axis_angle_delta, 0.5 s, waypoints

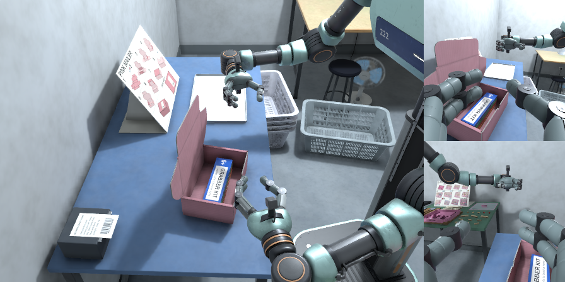R 450 -178 275, 5 100 0, 100 -5 -1, 57, tips 0 -38 146, 12 37 146, -12 37 147. L 535 154 275, -4 -100 0, -100 4 0, 28, tips 0 23 146, 12 -22 147, -12 -22 147. Base. Camera 741 674 877, -16 -74 -65, -97 23 -2

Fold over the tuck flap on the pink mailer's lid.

right position: 0.0 0.1 0.0; gripper: 5.7; thumb: 0.0 0.0 0.0; index: 0.0 0.0 0.0; middle: 0.0 0.0 0.0
left position: 0.0 0.0 0.0; rotation: 0.65 0.00 -0.76 0.1; thumb: 0.0 0.1 0.0; index: 0.0 0.0 0.0; middle: 0.0 0.0 0.0
base: 9.1 6.6 -15.8
